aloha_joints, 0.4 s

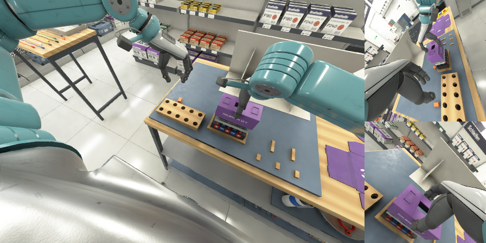R joints 89 15 -78 109 48 -101 85, 484 -3 152, -1 0 -100, 100 -1 -1, 62, tips 15 4 125, 24 81 125, 7 81 125. L joints 124 68 -106 119 106 -56 -7, 446 224 209, 0 0 -100, -57 82 0, 32, tips 15 -23 124, 24 -71 126, 7 -71 126. Torso joints 293. Base. Camera 137 34 477, 50 27 -82, 47 -88 0
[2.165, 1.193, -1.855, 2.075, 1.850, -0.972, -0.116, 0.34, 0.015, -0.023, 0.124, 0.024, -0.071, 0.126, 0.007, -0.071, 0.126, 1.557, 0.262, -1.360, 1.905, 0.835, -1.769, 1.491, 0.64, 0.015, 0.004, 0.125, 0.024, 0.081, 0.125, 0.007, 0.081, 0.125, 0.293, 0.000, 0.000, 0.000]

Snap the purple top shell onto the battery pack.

[2.165, 1.193, -1.855, 2.075, 1.850, -0.972, -0.116, 0.34, 0.015, -0.023, 0.124, 0.024, -0.071, 0.126, 0.007, -0.071, 0.126, 1.514, 0.268, -1.394, 1.905, 0.786, -1.738, 1.500, 0.49, 0.017, 0.040, 0.120, 0.022, 0.063, 0.122, 0.006, 0.064, 0.121, 0.293, 0.000, 0.000, 0.000]
